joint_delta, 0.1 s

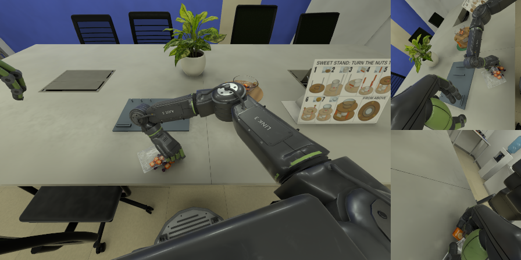R joints 86 -1 -106 70 -68 105 34, 389 -6 -4, -1 0 -100, -79 -62 1, 16, tips 17 25 106, 17 69 107, 6 43 74, -10 40 66, -21 39 59. L joints 125 67 -91 90 125 -89 -29, 424 313 339, 0 0 -100, -48 88 0, 29, tips 15 -25 125, 24 -68 125, 7 -69 125, -10 -40 66, -21 -39 59. Torso joints 293. Base. Head -16 50. Camera 96 -18 507, 61 -17 -77, -27 -96 0

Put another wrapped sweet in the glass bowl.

R500500500500500499500499t500502500i500498500m500500500r500500500l500500500 L500500500499500500500501t500500500r500500499l501500499 B500500500
